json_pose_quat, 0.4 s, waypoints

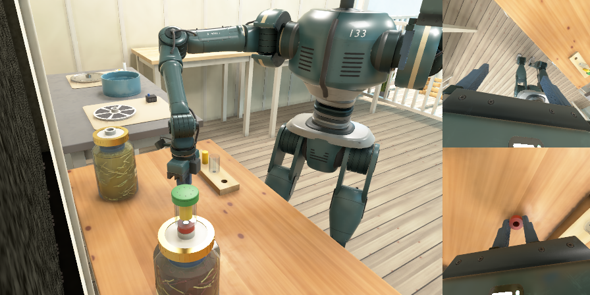R 463 -263 26, 1 1 -100, -98 -21 -1, 27. L 331 253 437, 0 0 -100, 0 -100 0, 110. Base. Camera 1072 226 568, -76 -46 -45, -53 85 2
{"right": {"position": [0.463, -0.263, 0.026], "rotation": [0.007, -0.776, 0.630, 0.001], "gripper": 0.027}, "left": {"position": [0.331, 0.253, 0.437], "rotation": [0.000, 1.000, 0.000, 0.000], "gripper": 0.110}, "base": [0.000, 0.000, 0.000]}

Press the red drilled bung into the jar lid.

{"right": {"position": [0.477, -0.299, 0.158], "gripper": 0.016}}
